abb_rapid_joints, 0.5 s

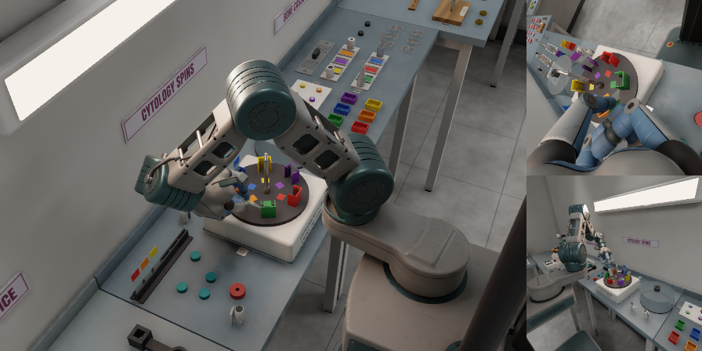R joints 7 -47 34 111 57 67 -75, 465 -14 146, -27 -66 -71, 27 65 -71, 0, tips 0 -8 157, -23 0 96, 0 8 156, 16 0 128. Torso joints 588. Base. Camera 25 736 1055, 33 -64 -69, -89 -45 -1
MoveAbsJ [7.0,-47.0,33.9,110.9,56.7,66.6,-74.8], vmax, fine, tool0;
g_MoveTo 0.0;
Set_thumb [0.0,-8.1,157.0];
Set_index [-22.5,0.0,96.4];
Set_middle [0.0,7.6,155.7];
Set_ring [15.7,0.0,127.9];
Set_torso [587.6];
Set_base [0.0,0.0,0.0];

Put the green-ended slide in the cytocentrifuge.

MoveAbsJ [6.5,-46.5,33.0,110.7,58.9,67.2,-77.2], vmax, fine, tool0;
Set_thumb [0.0,-4.4,155.5];
Set_index [-23.4,0.0,97.9];
Set_middle [0.0,0.7,151.9];
Set_ring [18.8,0.0,124.7];
Set_base [0.1,0.0,0.0];
